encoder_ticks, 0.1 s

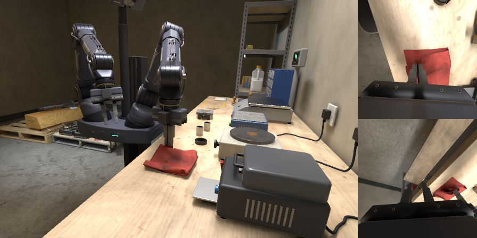R joints -60 48 -13 81 -5 45 17, 417 218 103, 24 29 -93, -59 80 10, 25. L joints 24 19 -4 91 -19 61 -32, 421 450 57, 0 0 -100, 21 98 0, 3. Torso joints 496. Camera 1036 672 321, -92 -28 -27, -30 95 3
1366,2594,1905,2975,1996,2558,2246,25,2322,2267,2001,3085,1833,2745,1683,3,496

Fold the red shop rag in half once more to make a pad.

1366,2594,1905,2975,1996,2558,2246,25,2297,2255,1996,3133,1826,2719,1754,6,496
